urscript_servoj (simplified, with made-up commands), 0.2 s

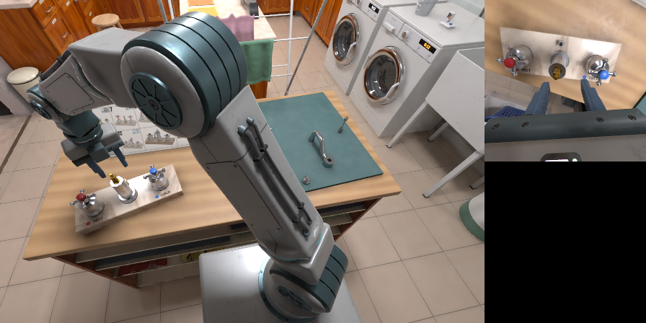R joints -45 28 7 92 -3 61 26, 400 412 187, -1 1 -100, 45 -89 -1, 48. Torso joints 539. Base. Camera -4 137 681, 58 -11 -80, -19 -98 0
servoj([-0.7823, 0.4839, 0.1282, 1.5999, -0.0560, 1.0603, 0.4515])
rq_move(143)
set_torso([0.539])
set_base([0.000, 0.000, 0.0000])

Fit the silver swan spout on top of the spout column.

servoj([-0.7642, 0.4140, 0.0880, 1.6921, -0.0337, 1.0427, 0.5562])
set_base([0.000, 0.000, 0.0002])
